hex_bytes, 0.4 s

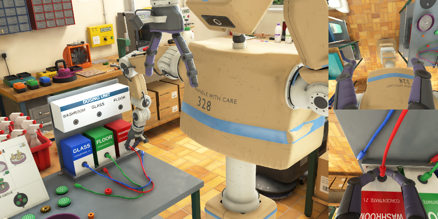R -222 790 1600, -32 88 35, -74 0 -67, 9, tips 0 -14 145, 0 11 146. L -1 197 743, 0 100 0, -65 0 76, 126, tips 0 75 146, 0 -74 147. Base. Camera 1660, -2 35 94, 100 7 0

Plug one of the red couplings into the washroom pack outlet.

7527F68567FE8027F6FFF8008008008008008008007FA800800800800000800800800800800800800800800
